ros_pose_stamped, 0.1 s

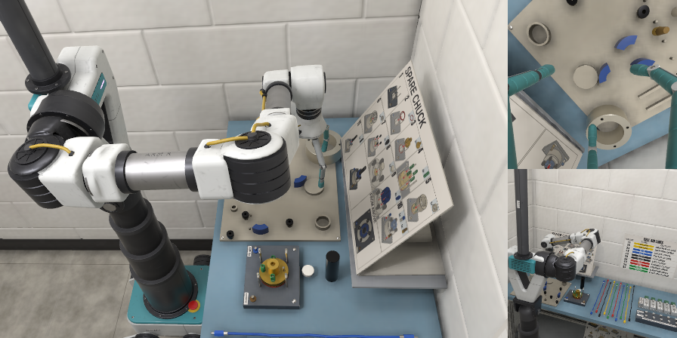R 498 107 93, 0 3 -100, -40 91 2, 128, tips 0 -70 200, 61 35 200, -60 35 200. Base. Camera 482 -727 1073, -10 64 -76, 99 5 -9
pose: {position: {x: 0.4978, y: 0.1065, z: 0.0930}, orientation: {x: -0.206, y: 0.978, z: 0.013, w: 0.005}}
gripper: {position: 0.1276}
thumb: {thumb_x: 0.0000, thumb_y: -0.0702, thumb_z: 0.1998}
index: {index_x: 0.0612, index_y: 0.0351, index_z: 0.2001}
middle: {middle_x: -0.0604, middle_y: 0.0352, middle_z: 0.2000}
base: {forward: 0.0000, left: 0.0000, turn_left: 0.000}

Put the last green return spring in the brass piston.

pose: {position: {x: 0.5136, y: 0.1518, z: 0.0936}, orientation: {x: -0.161, y: 0.987, z: 0.008, w: 0.005}}
gripper: {position: 0.1279}
thumb: {thumb_x: 0.0000, thumb_y: -0.0704, thumb_z: 0.1998}
index: {index_x: 0.0609, index_y: 0.0350, index_z: 0.2001}
middle: {middle_x: -0.0606, middle_y: 0.0349, middle_z: 0.1999}
